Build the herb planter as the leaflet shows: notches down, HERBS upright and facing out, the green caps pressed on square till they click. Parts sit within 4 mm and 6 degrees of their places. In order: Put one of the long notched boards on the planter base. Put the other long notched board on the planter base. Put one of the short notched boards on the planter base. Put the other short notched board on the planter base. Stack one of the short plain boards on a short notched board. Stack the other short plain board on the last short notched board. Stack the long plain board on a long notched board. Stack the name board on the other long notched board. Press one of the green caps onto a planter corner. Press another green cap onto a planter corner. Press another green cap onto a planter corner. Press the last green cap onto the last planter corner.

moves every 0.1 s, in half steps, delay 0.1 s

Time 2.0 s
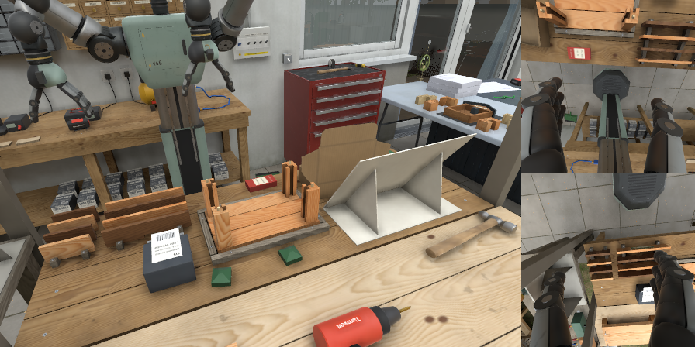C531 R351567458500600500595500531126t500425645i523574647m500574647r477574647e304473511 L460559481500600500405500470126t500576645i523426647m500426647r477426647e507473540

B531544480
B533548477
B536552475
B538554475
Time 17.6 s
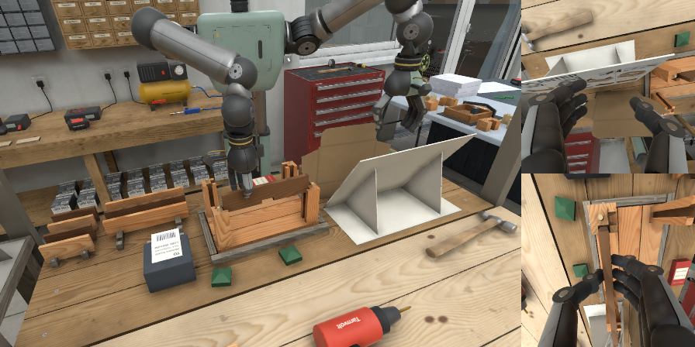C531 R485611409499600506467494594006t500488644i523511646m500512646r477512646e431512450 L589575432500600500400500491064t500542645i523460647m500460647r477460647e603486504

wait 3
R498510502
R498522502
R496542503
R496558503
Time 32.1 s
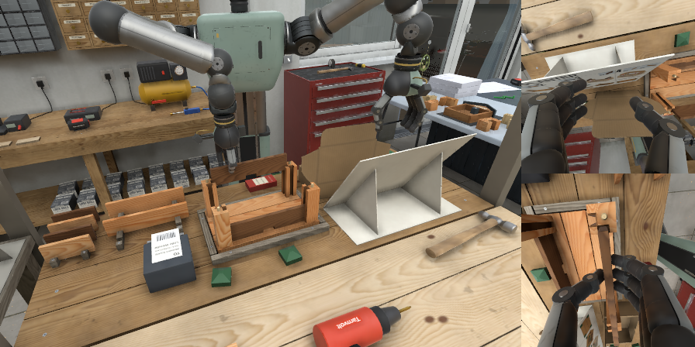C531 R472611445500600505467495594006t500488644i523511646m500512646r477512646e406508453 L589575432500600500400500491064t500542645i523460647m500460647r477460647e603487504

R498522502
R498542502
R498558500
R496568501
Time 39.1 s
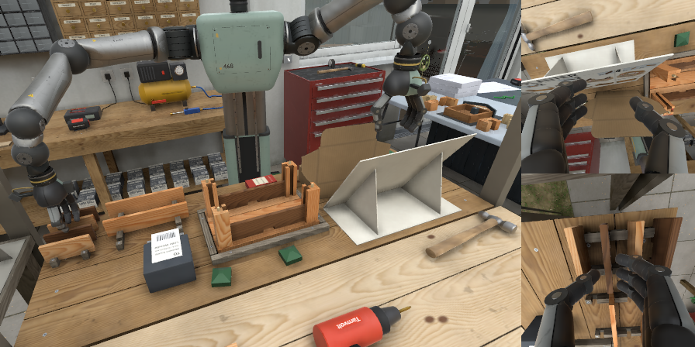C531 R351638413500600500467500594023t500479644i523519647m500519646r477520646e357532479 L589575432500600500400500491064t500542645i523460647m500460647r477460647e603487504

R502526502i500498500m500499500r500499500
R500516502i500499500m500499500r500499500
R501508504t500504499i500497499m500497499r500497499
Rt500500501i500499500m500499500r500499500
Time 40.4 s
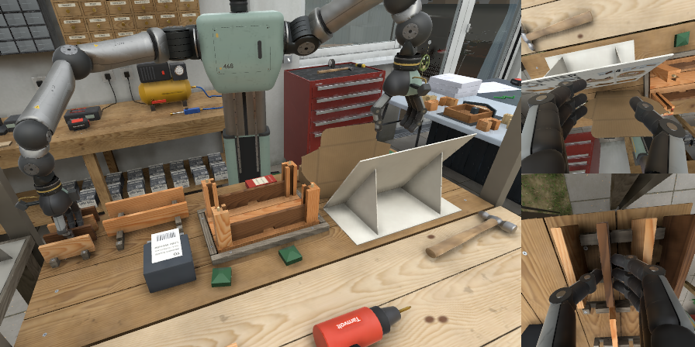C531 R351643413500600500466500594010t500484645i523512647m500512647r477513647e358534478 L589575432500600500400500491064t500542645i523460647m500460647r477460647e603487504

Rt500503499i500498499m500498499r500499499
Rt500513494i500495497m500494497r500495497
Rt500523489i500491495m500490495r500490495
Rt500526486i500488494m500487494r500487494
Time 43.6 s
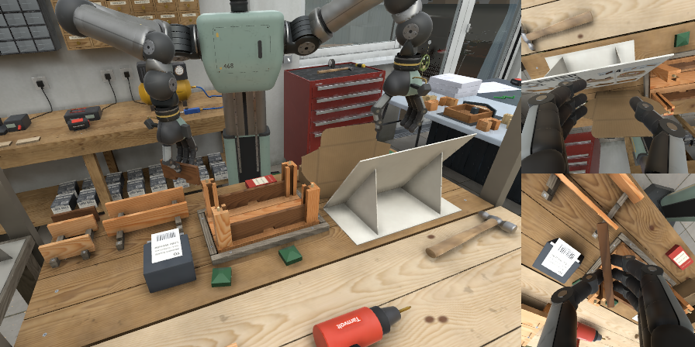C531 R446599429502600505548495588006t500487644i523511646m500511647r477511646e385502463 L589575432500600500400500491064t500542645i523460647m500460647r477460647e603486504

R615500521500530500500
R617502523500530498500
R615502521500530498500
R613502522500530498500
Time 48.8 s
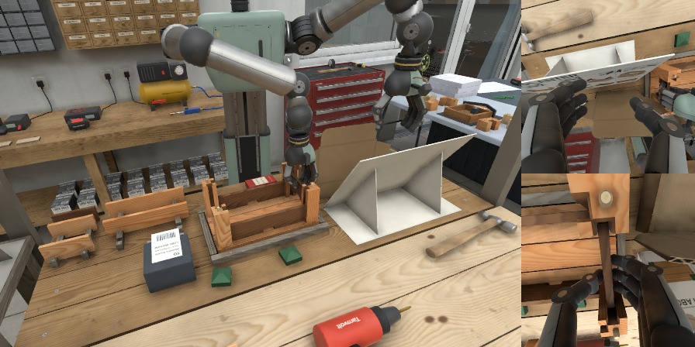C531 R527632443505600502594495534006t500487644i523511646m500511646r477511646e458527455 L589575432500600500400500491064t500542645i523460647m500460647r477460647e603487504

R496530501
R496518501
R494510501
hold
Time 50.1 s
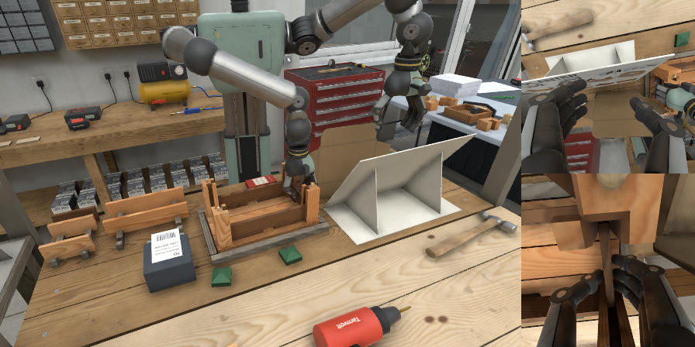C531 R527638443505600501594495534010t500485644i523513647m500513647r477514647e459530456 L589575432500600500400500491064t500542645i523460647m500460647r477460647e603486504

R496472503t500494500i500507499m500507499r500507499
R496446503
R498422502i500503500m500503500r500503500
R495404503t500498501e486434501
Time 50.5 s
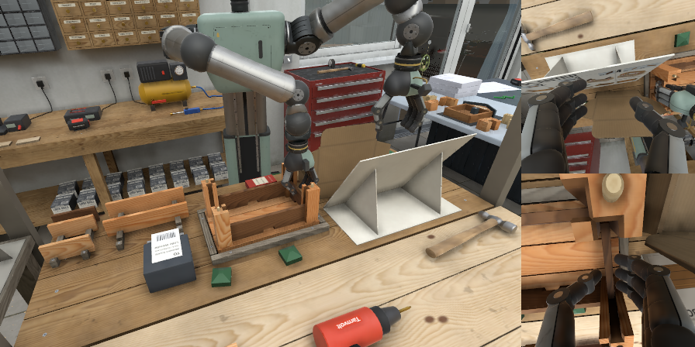C531 R527629443505600501594495534021t500480644i523519646m500519646r477520646e456523455 L589575432500600500400500491064t500542645i523460647m500460647r477460647e603486504

R482404504500496500500
R449420500500488500500
R412446498502480500500
R383474496502474502500
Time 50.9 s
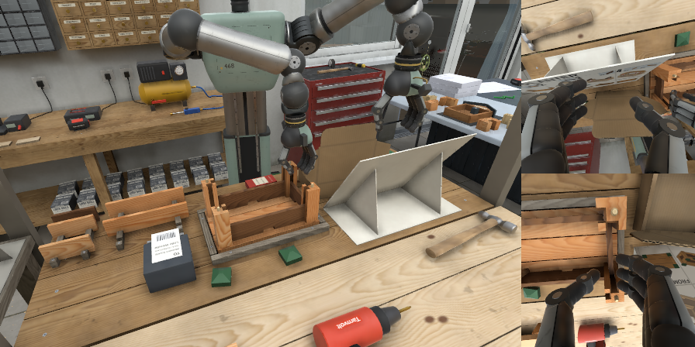C531 R520610443505600501592495540023t500479645i523520647m500520646r477520646e444510453 L590575432500600500400500491064t500542645i523460647m500460647r477460647e603486504

R372494496500470502500e396472491
R371502496500470502500e391472498
R373502498500470502500e393480504
R373502498498470502500e394482512
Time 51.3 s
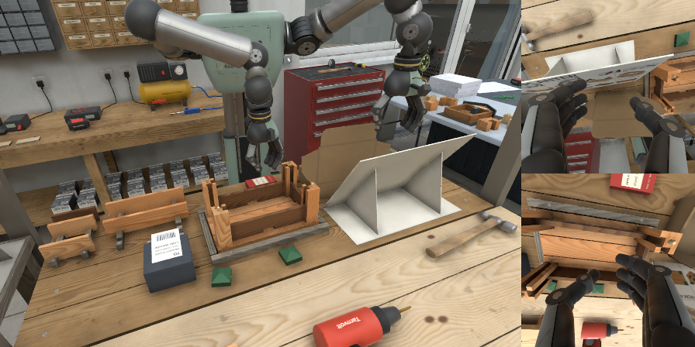C531 R492608441504600502581495558023t500478645i523520647m500520646r477520646e419505452 L589575432500600500400500491064t500542645i523460647m500460647r477460647e603486504

R371502498498470502500e396482520
R371502496500470502500e395486526
R368502495500470500500e395490534
R371502496500470500500e398490542
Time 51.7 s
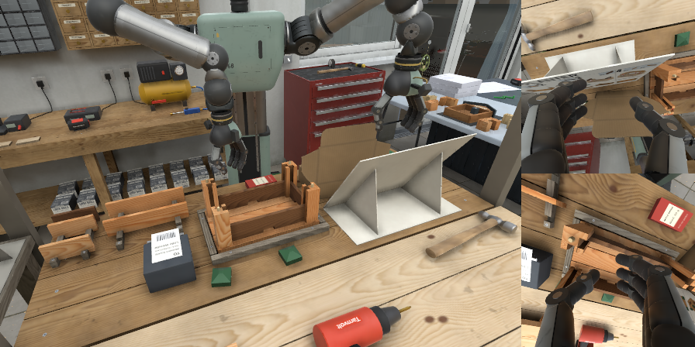C531 R465608440503600502566496575023t500478645i523520647m500520646r477520646e396502458 L589575432500600500400500491064t500542645i523460647m500460647r477460647e603487504

R371502496500470502500
R371506498498470502500
R371512498498470502500e401526553
R373516498498470502500
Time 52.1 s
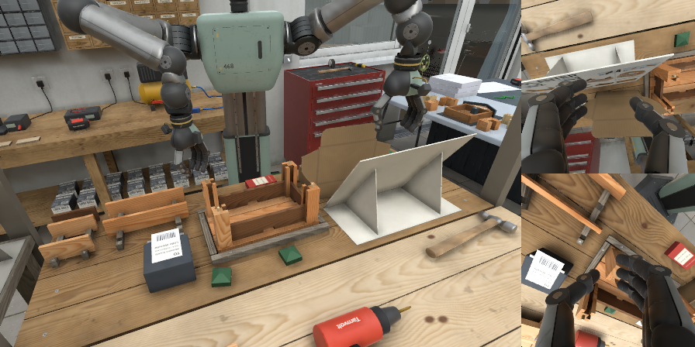C531 R437609439502600502547497588023t500478645i523520647m500520646r477520646e373504469 L589575432500600500400500491064t500542645i523460647m500460647r477460647e603487504

R372520496500470502500
R374522495498470500500e423538563
R375526497498470500500
R375528497498470502500
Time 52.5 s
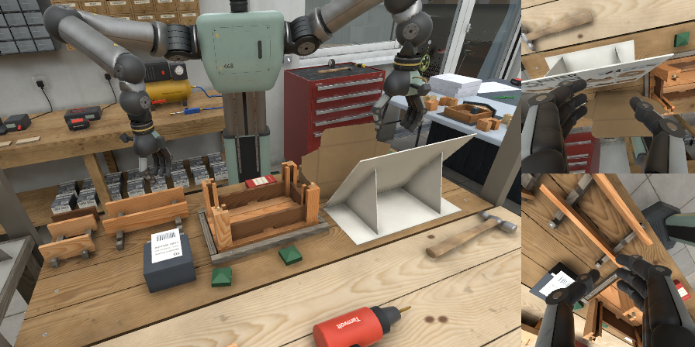C531 R410613438502600502526498596023t500479645i523520647m500520646r477520646e356512483 L589575432500600500400500491064t500542645i523460647m500460647r477460647e603487504

R377526497498470502500
R377526497498470500500e460538553
R375526497498470500500
R375526499498470500500
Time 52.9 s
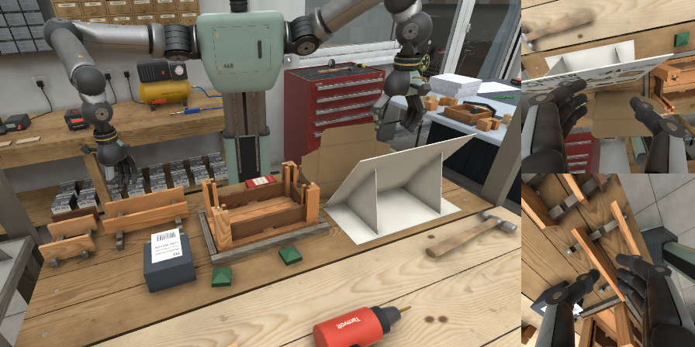C531 R382619436501600502504498600023t500479645i523520647m500520646r477520646e347520496 L589575432500600500400500491064t500542645i523460647m500460647r477460647e603487504

R377526497496468501500
R379526497496470503500e487524525
R381524496498472502500e491526514
R395520497498474500500
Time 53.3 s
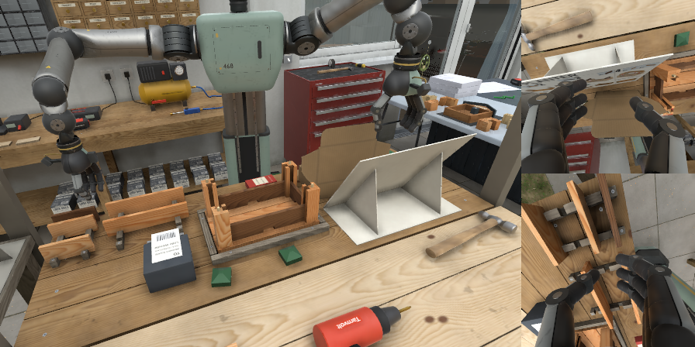C531 R355624435501600501482499598023t500479645i523520647m500520646r477520646e343526502 L589575432500600500400500491064t500542645i523460647m500460647r477460647e603487504

R414518497498478500500
R440512498498484502500
R461508500498490502500
R480504500498494500500
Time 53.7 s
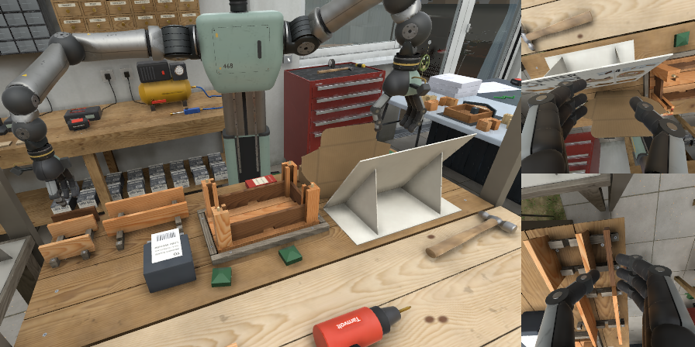C531 R338628434501600501468500595023t500479645i523520647m500520646r477520646e343527502 L589575432500600500400500491064t500542645i523460647m500460647r477460647e603487504

R490502502
hold
hold
R500500502
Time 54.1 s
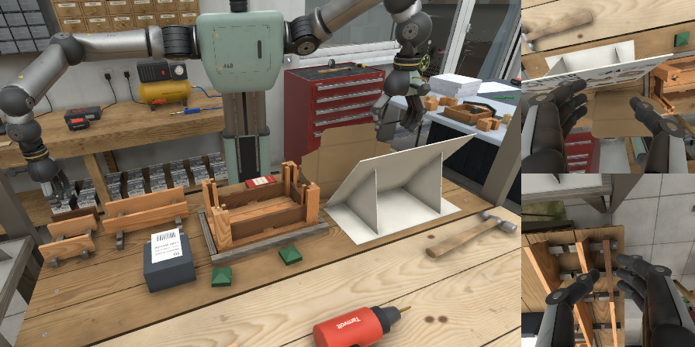C531 R335628434501600500466500594023t500479645i523520647m500520646r477520646e343527502 L589575432500600500400500491064t500542645i523460647m500460647r477460647e603487504

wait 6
R502500502
R504500501
R507500503
hold
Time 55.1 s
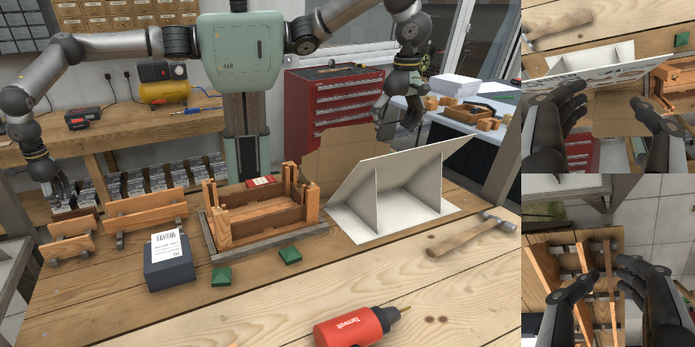C531 R336628434501600500466500594023t500479645i523520647m500520646r477520646e343527502 L589575432500600500400500491064t500542645i523460647m500460647r477460647e603487504

hold
R500500502
hold
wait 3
R507508505500500502500
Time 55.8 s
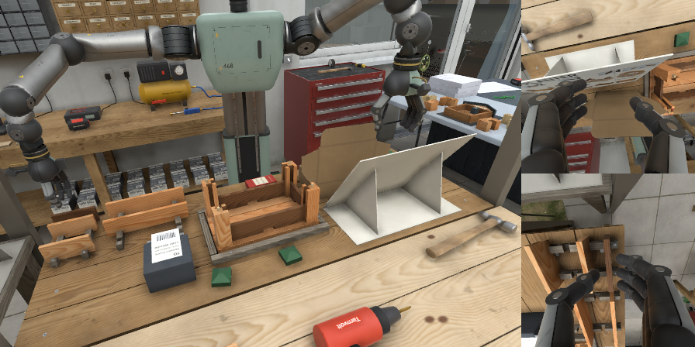C531 R336628434501600500466500594023t500479645i523520647m500520646r477520646e343527502 L589575432500600500400500491064t500542645i523460647m500460647r477460647e603487504

R513516505
R520530508
R524542509500498502500e501518496 Le497500496
R520546508e504522491
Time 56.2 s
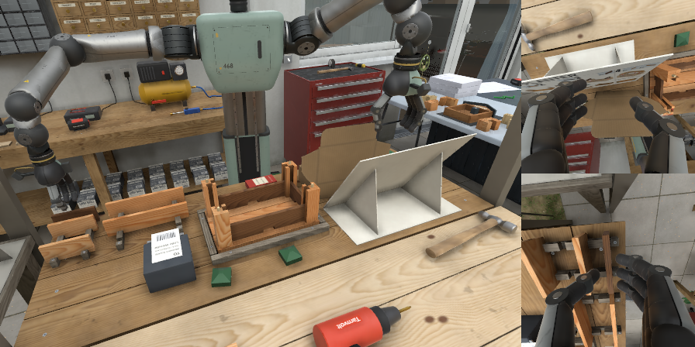C531 R340634435499600501466499594023t500479645i523520647m500520646r477520646e343529501 L589575432500600500400500491064t500542645i523460647m500460647r477460647e603487504

R511544506
R504534501498500500500
R502526502t500502500i500498500m500499500r500499500
R500516502t500502499i500499500
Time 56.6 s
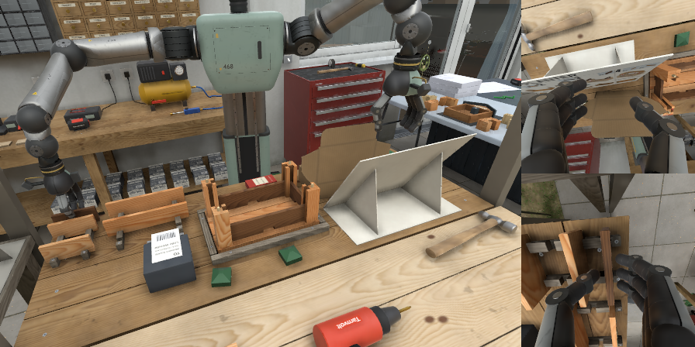C531 R341642436499600500466499594023t500479645i523519647m500520646r477520646e344532500 L589575432500600500400500491064t500542645i523460647m500460647r477460647e603487504

R500508502t500507498i500497499m500497499r500497499
Rt500502500i500498500m500498500r500498500
Rt500504499
Rt500499501m500500501r500500501
Rt500503500i500497500m500497500r500497500
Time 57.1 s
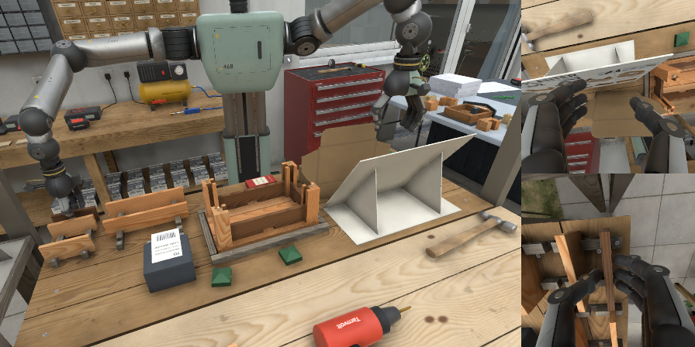C531 R341643436499600500466500594017t500483644i523517647m500518647r477518647e344532499 L589575432500600500400500491064t500542645i523460647m500460647r477460647e603487504

Rt500503501i500495500m500495500r500495500
Rt500504500i500495500m500495500r500495500
Rt500504500i500495500m500495500r500495500
Rt500505500i500495500m500495500r500495500
Rt500500499i500500499m500498500r500495500
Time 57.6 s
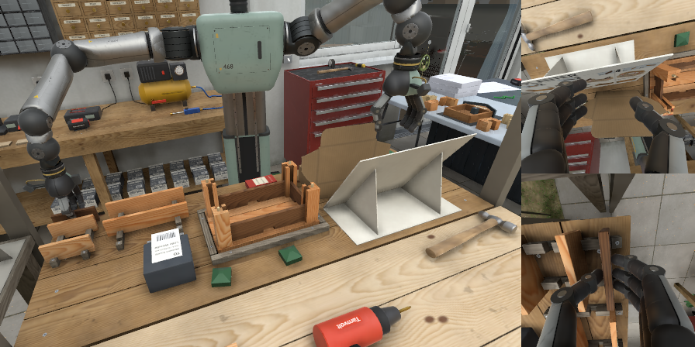C531 R341643436499600500466500594010t500485645i523513647m500513647r477513647e344532499 L589575432500600500400500491064t500542645i523460647m500460647r477460647e603487504

Rt500509496i500495498m500496498r500496498
Rt500519491i500491496m500491496r500492496
Rt500527485i500486494m500487494r500488494
Rt500525486
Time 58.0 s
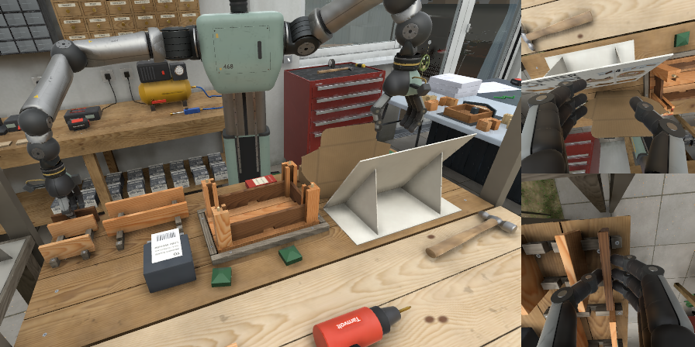C531 R341643436499600500466500594007t500487645i523512646m500511646r477512646e344532499 L589575432500600500400500491064t500542645i523460647m500460647r477460647e603487504

Rt500524487i500486494m500487494r500487494
R502500502m500486494
hold
hold
R502490502504500501500
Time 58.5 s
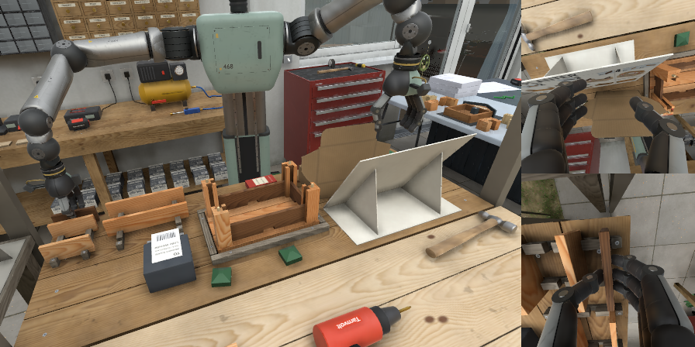C531 R341643436499600500466499594006t500488644i523512646m500511646r477511646e344532499 L589575432500600500400500491064t500542645i523460647m500460647r477460647e603487504

R502476502509500502500
R502454502507500503500
R503432504504502501500
R507410503
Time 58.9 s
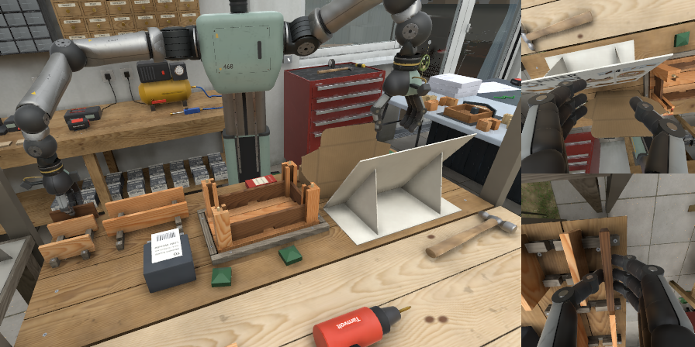C531 R341636435498600504466495594006t500488644i523512646m500511646r477511646e344530499 L589575432500600500400500491064t500542645i523460647m500460647r477460647e603487504

R515402503502506502500
R549420498500518502500
R582446493502530500500
R602464489502536500500e516478468
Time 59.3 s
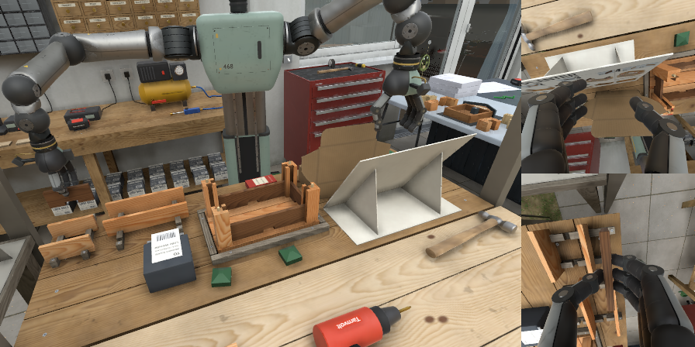C531 R348618435497600505475495597006t500488644i523512646m500511646r477511646e344526501 L589575432500600500400500491064t500542645i523460647m500460647r477460647e603487504

R610472487502540500500e521470461
R612476487502542500500e524464458
R608476490502542498500e528470455
R608474490500542498500e531466455
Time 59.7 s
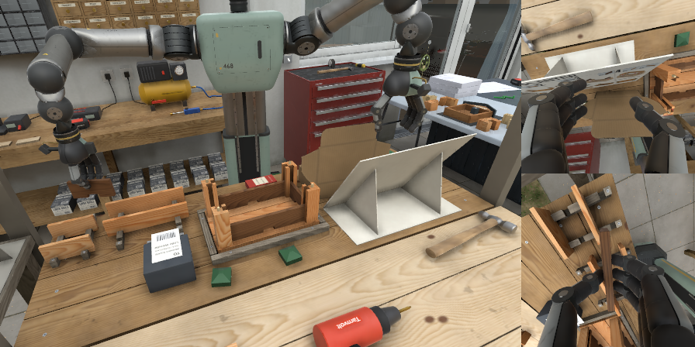C531 R371612432499600506505494600006t500488644i523512646m500511646r477511646e348520493 L589575432500600500400500491064t500542645i523460647m500460647r477460647e603487504

R608476490500540500500e535464452
R608478490500540500500e540470449
R608478490502540498500e543470450
R608476490502542498500e547466451
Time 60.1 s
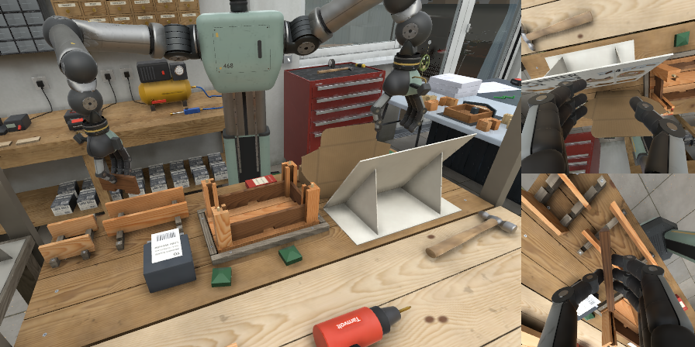C531 R395606429501600506535494594006t500488644i523512646m500511646r477511646e356513483 L589575432500600500400500491064t500542645i523460647m500460647r477460647e603487504

R606476490500542498500e553470450
R606478490500540500500e555478450
R608480490500540498500e565470450
R612484489500542498500e569472451
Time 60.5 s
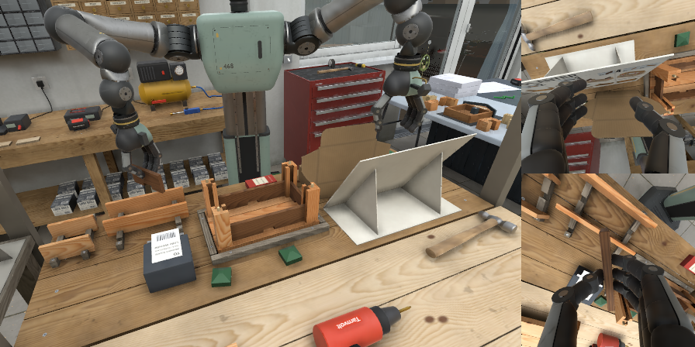C531 R418601427503600505561494579006t500488644i523512646m500511646r477511646e368507472 L589575432500600500400500491064t500542645i523460647m500460647r477460647e603487504

R614488489500544500500e575486448
R618494488500546500500e581496446
R618498488500546498500e582504450
R608502490500542498500e579506457
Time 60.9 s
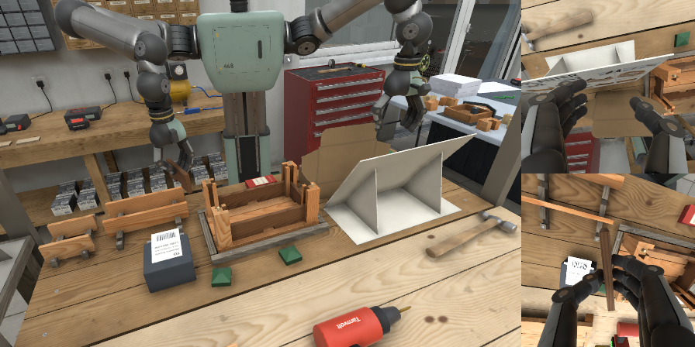C531 R444599424504600503583494555006t500488644i523512646m500511646r477511646e385505461 L589575432500600500400500491064t500542645i523460647m500460647r477460647e603487504

R590506492500534498500e569506467
R556516494500522498500
R526526499498512500500
R506522501
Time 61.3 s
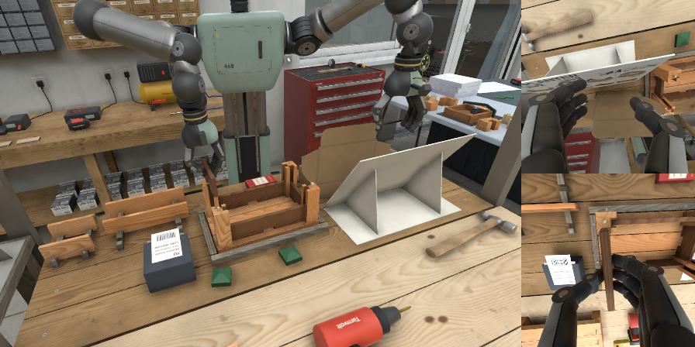C531 R461601422505600502593494535006t500488644i523512646m500511646r477511646e396507456 L589575432500600500400500491064t500542645i523460647m500460647r477460647e603487504

R498512500500500498500
R496506501
hold
hold
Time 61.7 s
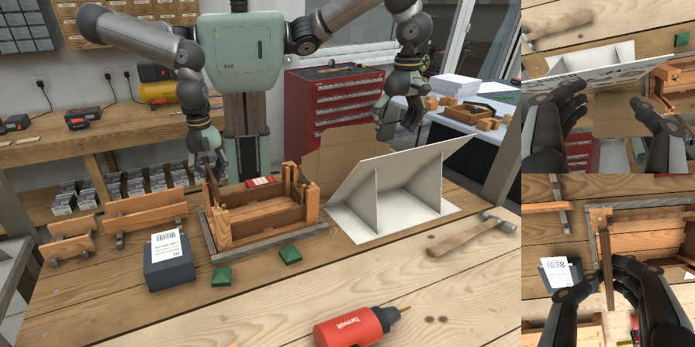C531 R461604421506600502594494534006t500488644i523512646m500511646r477511646e396508456 L589575432500600500400500491064t500542645i523460647m500460647r477460647e603487504

hold
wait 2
R496502503
hold
hold
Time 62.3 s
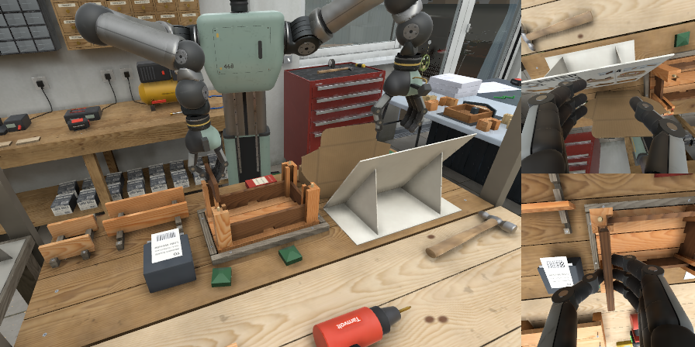C531 R461604421506600502594494535006t500488644i523512646m500511646r477511646e396508456 L589575432500600500400500491064t500542645i523460647m500460647r477460647e603487504

Rt500523488r500486494
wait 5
R498502502500500502500
R498508500501500504500
R498512500501500504500
R498512502
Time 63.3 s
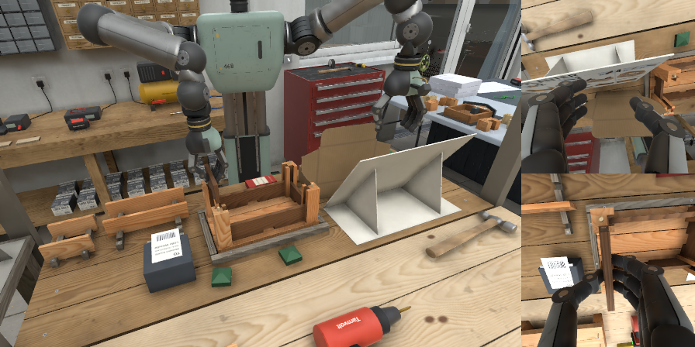C531 R461605421504600503594495535006t500488644i523512646m500511646r477511646e397509455 L589575432500600500400500491064t500542645i523460647m500460647r477460647e603487504

R498512502498500502500
R498512502
R498512502
R498512502
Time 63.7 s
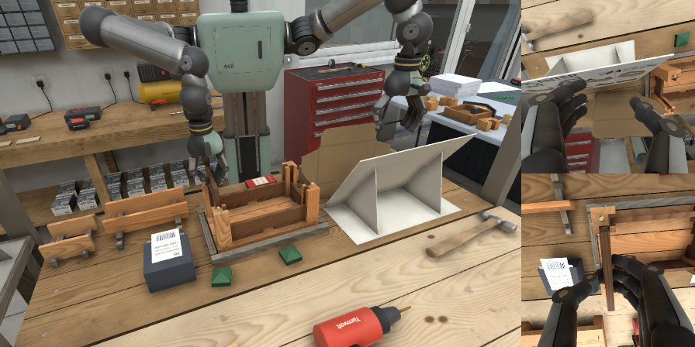C531 R461607421503600502594497535006t500488644i523512646m500511646r477511646e398510454 L589575432500600500400500491064t500542645i523460647m500460647r477460647e603487504

R498514502
R498514502
R498512502
R498510502
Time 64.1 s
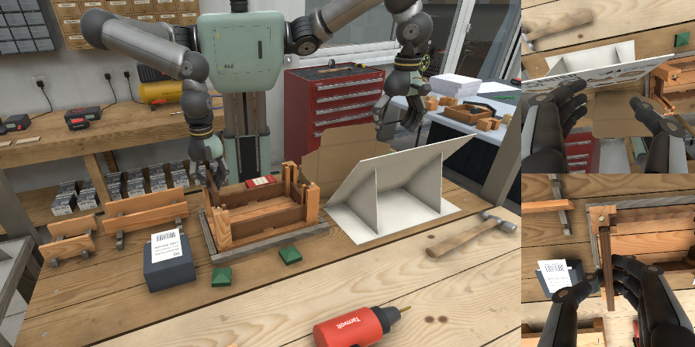C531 R461610421503600502594497535006t500488644i523512646m500511646r477511646e398512454 L589575432500600500400500491064t500542645i523460647m500460647r477460647e603487504

hold
hold
hold
R498510502
R498522502
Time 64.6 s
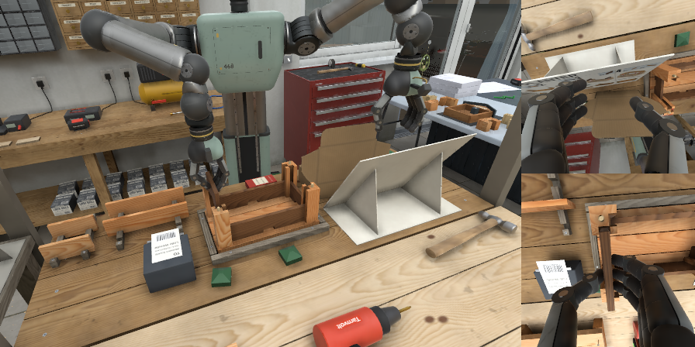C531 R461611421503600502594497535006t500488644i523512646m500511646r477511646e398512454 L589575432500600500400500491064t500542645i523460647m500460647r477460647e603487504

R496542501
R496558501
R498568500
R496570503e512536491
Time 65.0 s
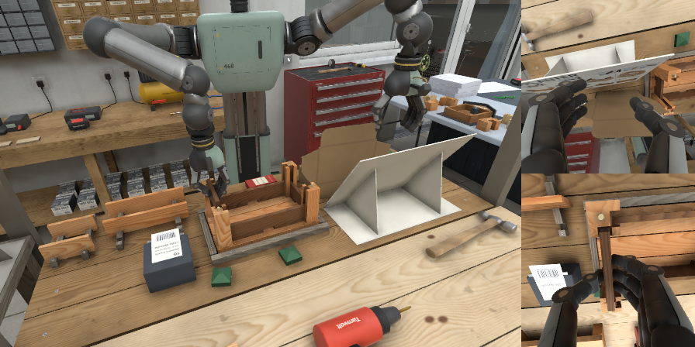C531 R461621421503600502594497535006t500488644i523512646m500511646r477511646e400519452 L589575432500600500400500491064t500542645i523460647m500460647r477460647e603487504

R496568503500500498500e513534493
R496560501
R496546501
R496530501t500522489m500485493
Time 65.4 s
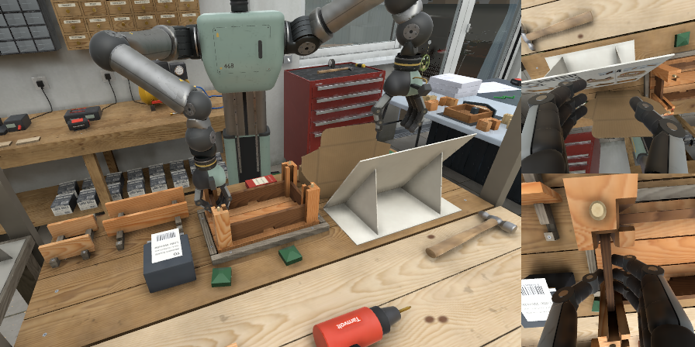C531 R461634421504600503594496535006t500488644i523512646m500511646r477511646e402526451 L589575432500600500400500491064t500542645i523460647m500460647r477460647e603487504

R496518501
R496510501
hold
hold
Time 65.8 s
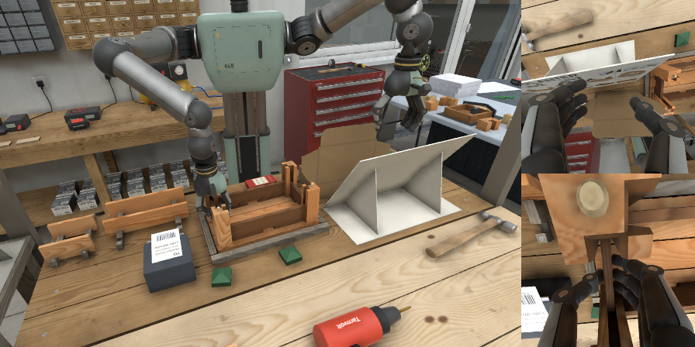C531 R461638421504600502594496535006t500488644i523512646m500511646r477511646e402528451 L589575432500600500400500491064t500542645i523460647m500460647r477460647e603487504

R496502501
hold
Rt500517492i500489496m500489495r500489495
Rt500506498i500496499m500496499r500496499
R496500501t500499500i500501500m500501500r500501500
hold
Rt500499500
Rt500499500i500500499m500500499r500500499
R498498502t500497500i500502500m500502500r500502500
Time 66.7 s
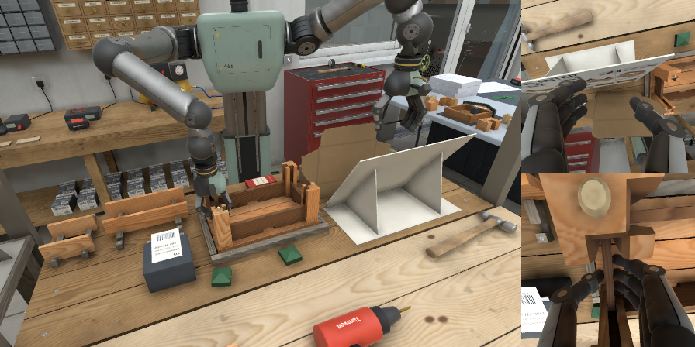C531 R460638421504600502594496535010t500486645i523514647m500514647r477514647e402528451 L589575432500600500400500491064t500542645i523460647m500460647r477460647e603487504

R498488502t500493500i500506500m500506500r500506500
R498470502t500494500i500506500m500507500r500507500
R498442502i500504500m500504500r500504500
R498418502
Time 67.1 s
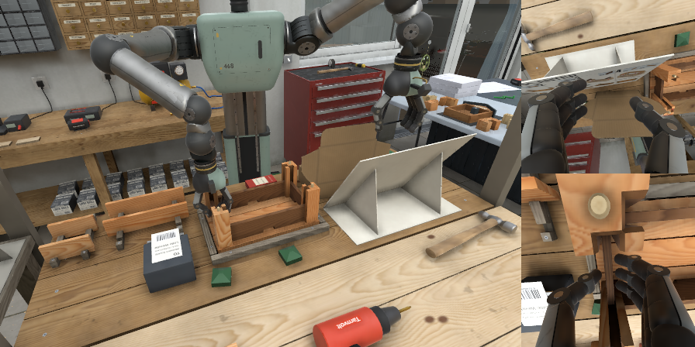C531 R460631421504600502594496534022t500480645i523519647m500520647r477520647e400524452 L589575432500600500400500491064t500542645i523460647m500460647r477460647e603487504

R496402503500498500500e490438510
R484400501500494500500e485434515
R447422493500480502500
R407456487500464502500
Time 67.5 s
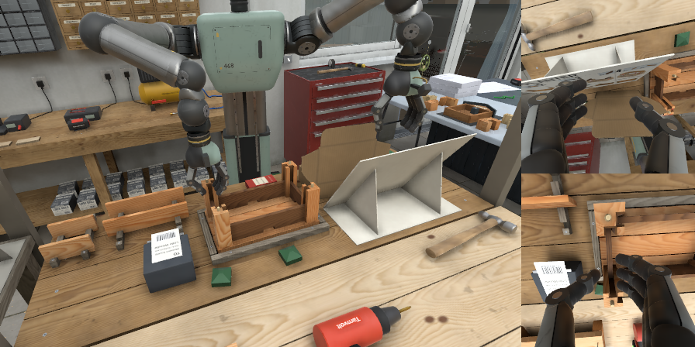C531 R455611420503600502591497541023t500479645i523520647m500520647r477520647e395511455 L589575432500600500400500491064t500542645i523460647m500460647r477460647e603487504

R381488480500452500500
R371510478500448500500
R371522478500448500500e449496529
R373526477498448500500e456502525
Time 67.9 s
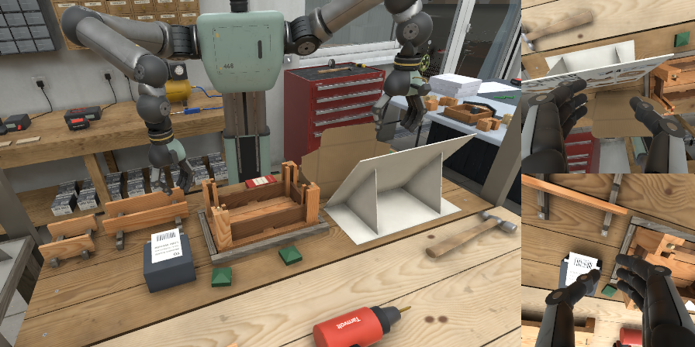C531 R429611415502600503570496571023t500479645i523520647m500520647r477520647e380509463 L589575432500600500400500491064t500542645i523460647m500460647r477460647e603487504

R375528479496448503500e450520527
R373528477496448501500e456528523
R373528477498448500500e460532523
R373528479498448500500e467532519
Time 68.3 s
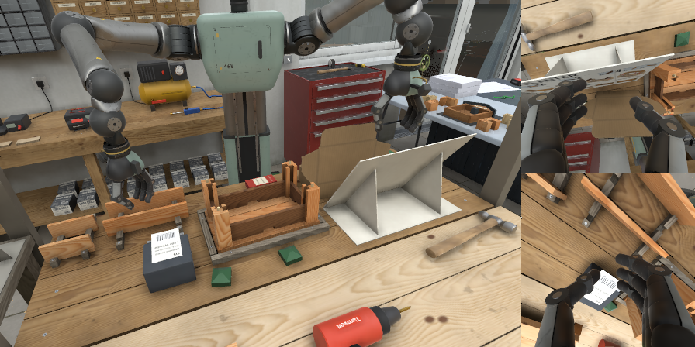C531 R401617409501600502538497593023t500479645i523520647m500520647r477520647e370515469 L589575432500600500400500491064t500542645i523460647m500460647r477460647e604487504

R375528479496448501500e476530513
R375528479496448501500e482534510
R377528479496448501500e492536502
R377528480496450501500e505530493
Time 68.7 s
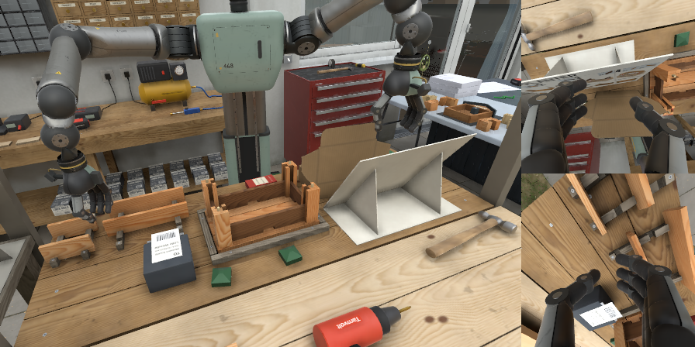C531 R374623404501600501500499600023t500479645i523520647m500520647r477520647e365522472 L589575432500600500400500491064t500542645i523460647m500460647r477460647e603487504

R392524482496454501500e512528487
R411520486498460502500e520532479
R436514489498472502500e522526479
R458508492498482500500e521520481
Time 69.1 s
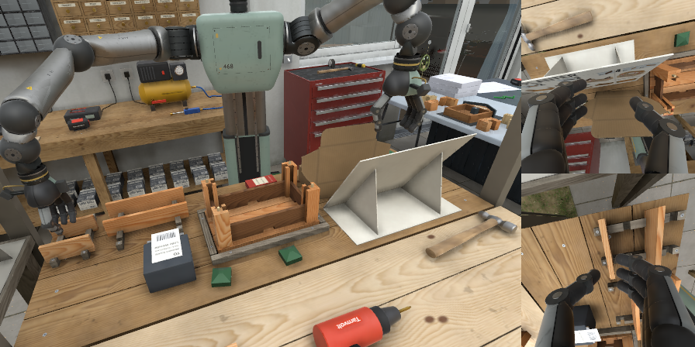C531 R354628400500600501472499596023t500479645i523520647m500520647r477520647e367528469 L589575432500600500400500491064t500542645i523460647m500460647r477460647e603487504

R477504499498490500500e514516491
R488504500498494500500e511512492
Re509508494
hold
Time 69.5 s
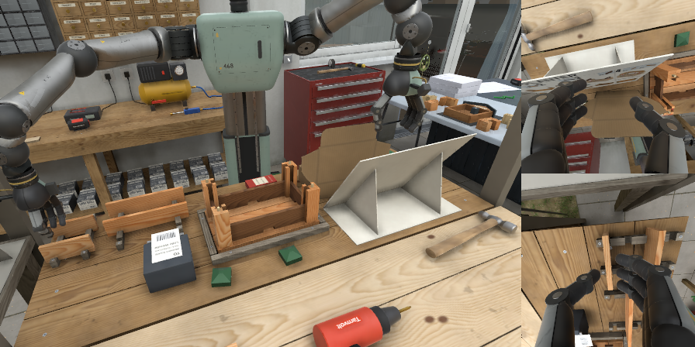C531 R350628400501600500466500594023t500479645i523520647m500520647r477520647e369530468 L589575432500600500400500491064t500542645i523460647m500460647r477460647e603487504

hold
hold
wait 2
R503500505
hold
